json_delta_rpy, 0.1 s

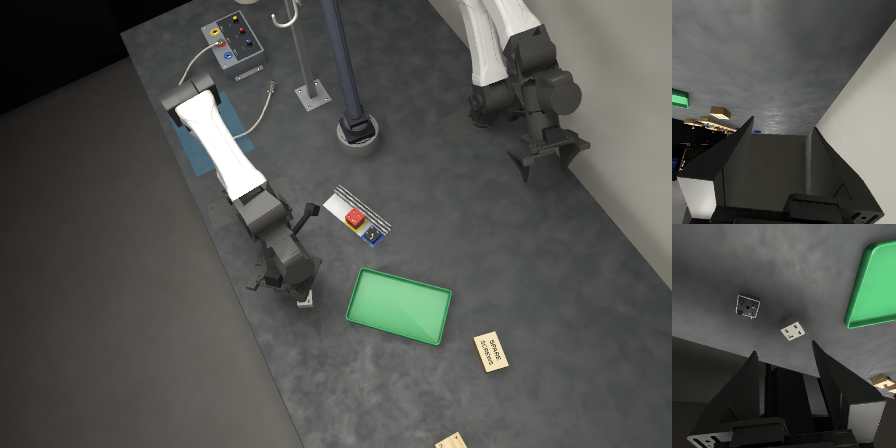R 306 -249 81, 28 -15 -95, 58 82 4, 70. L 297 303 110, 70 -3 -71, 14 99 9, 75. Camera 708 -185 1117, -42 5 -91, 34 94 -11

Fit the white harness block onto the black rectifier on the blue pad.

{"right": {"position": {"x": 0.0, "y": 2.7, "z": -1.7}, "rotation": {"roll": -1.3, "pitch": -1.7, "yaw": 3.5}}}
